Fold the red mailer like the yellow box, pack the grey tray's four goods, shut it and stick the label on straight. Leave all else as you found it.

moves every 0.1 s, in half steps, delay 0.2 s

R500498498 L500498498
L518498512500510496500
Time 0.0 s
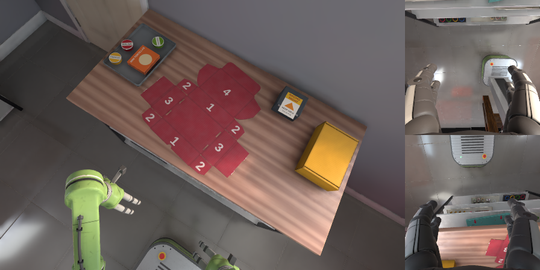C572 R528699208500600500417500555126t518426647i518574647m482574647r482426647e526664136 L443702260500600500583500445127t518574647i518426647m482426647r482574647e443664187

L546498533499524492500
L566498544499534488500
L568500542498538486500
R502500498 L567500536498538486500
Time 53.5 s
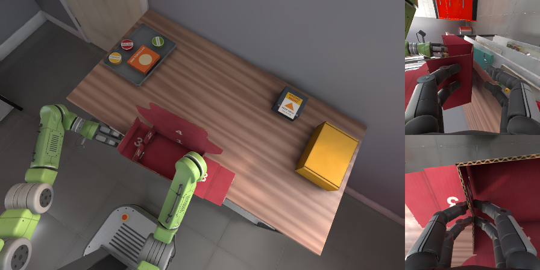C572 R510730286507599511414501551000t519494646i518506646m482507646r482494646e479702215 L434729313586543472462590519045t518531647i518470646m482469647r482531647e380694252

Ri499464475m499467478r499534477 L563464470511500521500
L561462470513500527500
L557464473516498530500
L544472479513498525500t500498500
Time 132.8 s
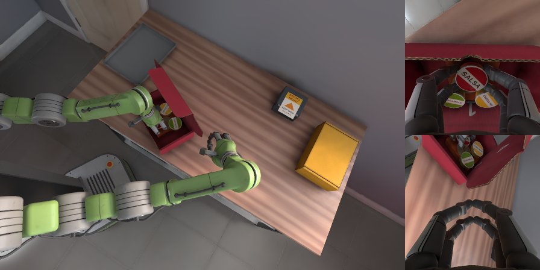C572 R527697309481577560520443580000t519494646i518507646m482508646r482495646e465665255 L468730338512599508446500584040t519526646i518470646m482471646r482526646e384682327

Lt499496499i500504499m500508498r500494498
Rr500503498 Lt500499500i500501500m500501500r500499500
Lt500501500i500499500m500499500r500501500
Lt500502500i500499500m500499500r500501500
Rt500502499 Lt500502500i500498500m500498500r500502500
Rm500497499 Lt500502500i500497500m500498500r500502500
Lt500509500i500491500m500492500r500510500
Lt500510500m500492500r500510500
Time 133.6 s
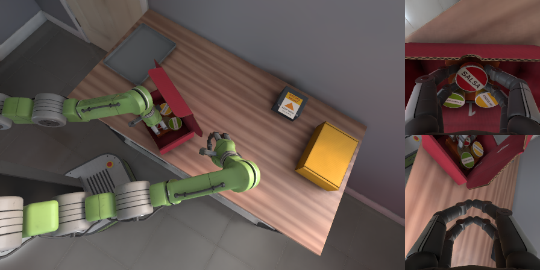C572 R527697309481577560520443579000t519494646i518507646m482508646r482495646e465665255 L468730338512599508446500584045t519528646i518468646m482469646r482528646e384682328

Li500495500
Li500499500m500498500
hold
hold
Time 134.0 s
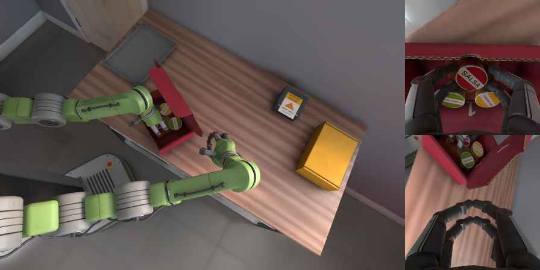C572 R527697309481577560520443579000t519494646i518507646m482508646r482495646e465665255 L468730338512599508446500584062t519538646i518460646m482461646r482538646e384682328

Lt499500501
Ri500497499
L492480497
L483442490
Ri500497498 L473410493496496499500
L465402508485488496500e487470512
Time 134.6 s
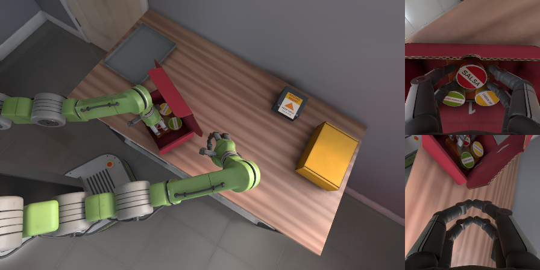C572 R527697309481577560520443580000t519494646i518507646m482508646r482495646e465665255 L467726337512599508446500584062t518538647i518461646m482461646r482538646e384680327

L460418537479480494500t500495500i500505501m500505501r500495501
L458444570475478493500t500489500i500511501m500511501r500489501
L457464592473478493500t500488499i500512500m500512500r500488500
L456476600473478493500t500487500i500512500m500512500r500488500
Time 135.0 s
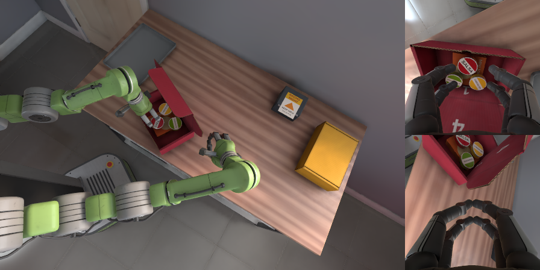C572 R527697309481577561520443579000t519494646i518507646m482508646r482495646e465666255 L460709343516599497437513577053t518533647i518465647m482466647r482534647e379675331

L458480600475478493500t500487500i500513500m500513500r500487500
Ri500496499 L458482598475478493500t500489500i500512500m500512500r500488500
L458480600475478491500t500494500i500506500m500506500r500494500
L460480600475478491500t500497500i500506500m500505500r500495500
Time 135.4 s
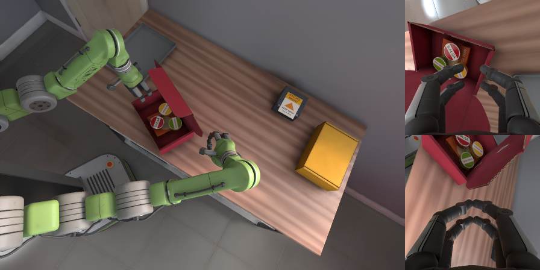C572 R527697309481577560520443580000t519494646i518507646m482508646r482495646e465666255 L452705364523595481428530562022t518517647i518480647m482481647r482519647e375674341

L472480600475478491500t500497499i500505498m500505498r500495498
L496482599475478493500t500499500i500502500m500502500r500498500
L525484592477478493500i500501500m500501500
L554488580477476491500
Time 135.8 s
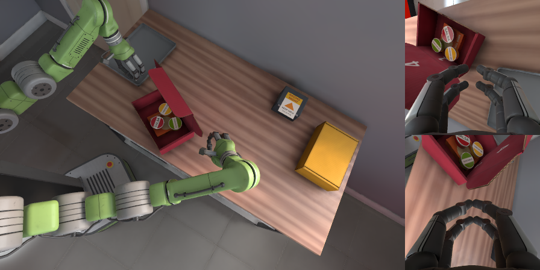C572 R527697309481577561520443579000t519494646i518507646m482508646r482495646e465666255 L448700384533589468421545543012t518513646i518486646m482486646r482513646e375670353

L573488570477476491500
R498498498 L580488565477476491500
L567490550481480492500
L535494526
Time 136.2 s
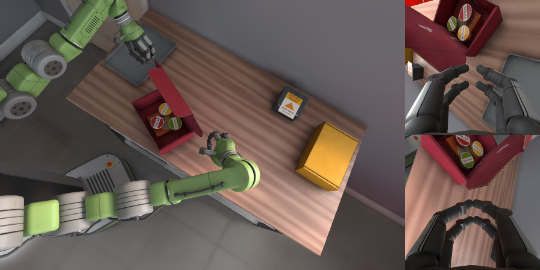C572 R527697309481577560520443580000t519494646i518507646m482508646r482495646e465666255 L462698400543580458419555521013t518514647i518486647m482486647r482514647e384663369

L509498505
hold
hold
hold
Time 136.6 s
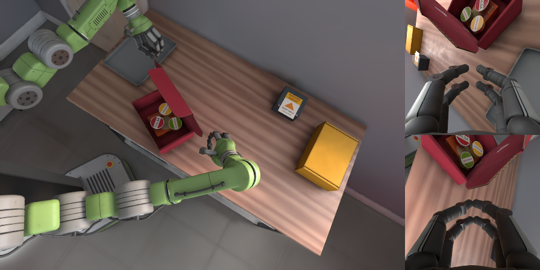C572 R527697309481577560520443580000t519494646i518507646m482508646r482495646e465666255 L466697404547577457419557514013t518514647i518486647m482486647r482514647e387662373

hold
L501500496
L503500494500500498500
hold
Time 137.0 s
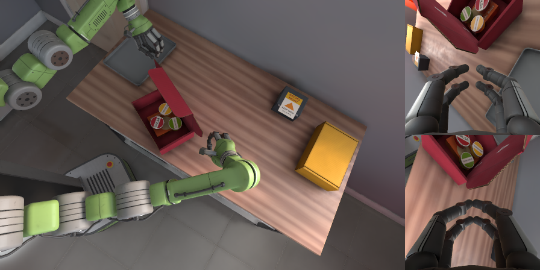C572 R527697309481577560520443580000t519494646i518507646m482508646r482495646e465666255 L467698403547577457419557514013t518514647i518486647m482486647r482514647e387662372

hold
hold
hold
R489498507 L503498490t500495500i500504500m500505500r500495500
R482498516500502500500 L505498477i500505500r500494500e507508489
